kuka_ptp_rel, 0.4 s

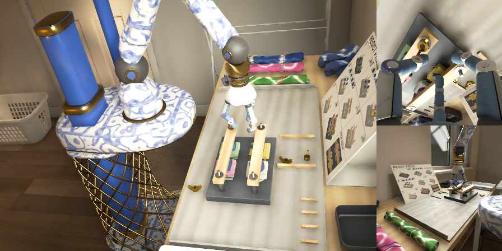R joints -19 22 -37 122 19 42 -40, 426 -85 114, 0 0 -100, 99 16 0, 46, tips 0 -29 146, 28 16 146, -27 16 146. Torso joints 521. Base. Camera 603 -1027 830, -29 76 -58, 96 23 -18

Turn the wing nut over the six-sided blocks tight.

PTP_REL {A1 -4.27, A2 -4.31, A3 -0.50, A4 6.14, A5 -2.58, A6 -2.91, A7 4.15}
GRIP(47.2)
